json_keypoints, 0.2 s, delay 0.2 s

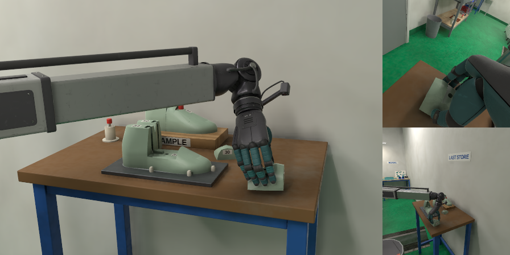R 365 -714 37, -5 -30 -95, -98 20 -1, 49, tips 15 14 122, 22 77 123, 4 79 123, -13 78 120, -27 71 108. Base. Camera -461 -603 360, 96 6 -26, 6 -100 -3
{"arm": {"points": [371.2, -678.5, 151.5, 398.6, -721.4, 37.5, 331.1, -707.3, 36.9], "thumb": [14.9, 14.0, 122.3], "index": [21.7, 77.0, 123.2], "middle": [4.4, 78.8, 123.0], "ring": [-12.7, 78.3, 119.7], "little": [-27.3, 71.4, 107.6]}, "base": [0.0, 0.0, 0.000]}

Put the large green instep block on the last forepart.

{"arm": {"points": [372.1, -663.7, 180.1, 399.4, -701.3, 66.1, 345.0, -700.1, 65.7], "thumb": [15.8, 38.5, 116.2], "index": [21.1, 62.1, 121.2], "middle": [4.7, 68.9, 121.0], "ring": [-12.6, 76.4, 119.5], "little": [-27.2, 71.4, 107.6]}, "base": [-0.1, 0.1, 0.000]}
